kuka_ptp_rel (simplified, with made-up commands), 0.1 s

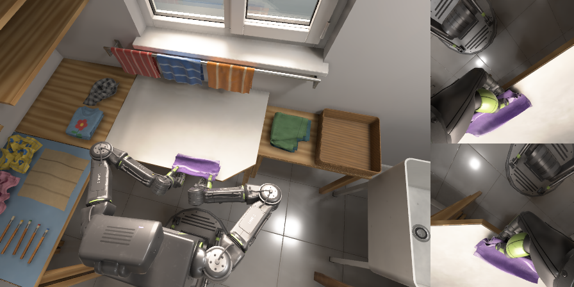R joints 73 30 -93 137 47 -99 -75, 370 -87 827, 88 0 -47, -47 1 -88, 0, tips 13 37 125, 20 50 126, 4 49 125, -13 47 122, -28 49 109. L joints 83 31 -101 137 50 -92 -72, 375 98 830, 88 0 -47, 47 0 88, 0, tips 13 -39 125, 17 -53 126, 4 -53 127, -13 -47 122, -28 -49 110. Torso joints 330. Base. Camera 148 -242 1887, 36 16 -92, 25 -97 -7

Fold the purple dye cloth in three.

R: PTP_REL {A1 0.47, A2 -0.02, A3 0.59, A4 0.07, A5 0.85, A6 -0.24, A7 -0.13}
L: PTP_REL {A1 0.50, A2 0.10, A3 0.51, A4 0.38, A5 0.84, A6 -0.30, A7 0.02}
